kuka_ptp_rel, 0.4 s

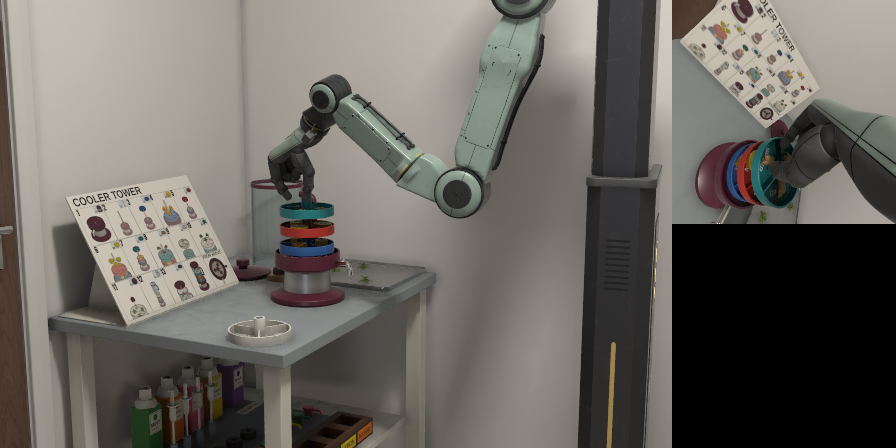R joints 0 11 120 -20 -94 -6, 589 -75 251, -5 -32 -95, 99 -16 0, 14, tips 19 33 148, 21 80 150, 8 53 90, -13 48 80. Torso joints 760. Camera -238 1842 548, 35 -92 -17, -93 -36 -1

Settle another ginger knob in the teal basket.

PTP_REL {A1 -0.62, A2 -2.50, A3 -2.79, A4 -3.21, A5 5.21, A6 -0.76}
